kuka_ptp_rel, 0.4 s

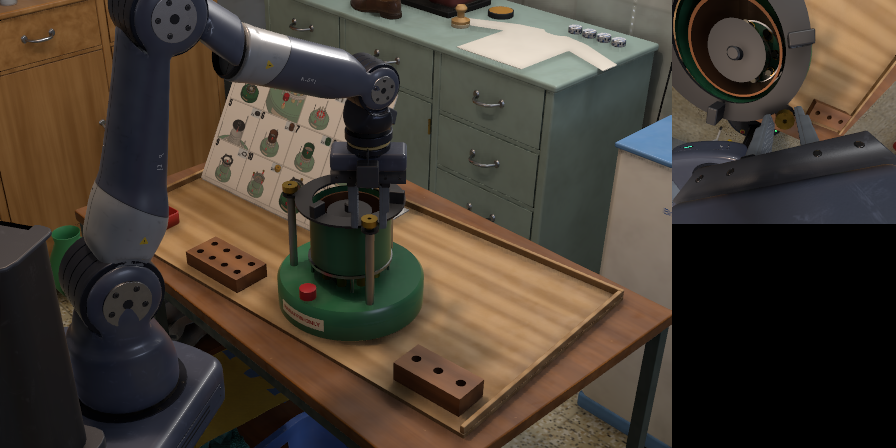R joints 39 22 91 0 66 -54, 374 -258 225, 0 0 -100, 25 -97 0, 32. Torso joints 505. Base. Camera -803 -616 946, 81 28 -51, 32 -95 -2

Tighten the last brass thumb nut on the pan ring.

PTP_REL {A1 -0.07, A2 0.08, A3 -0.14, A4 -0.25, A5 0.24, A6 -48.75}
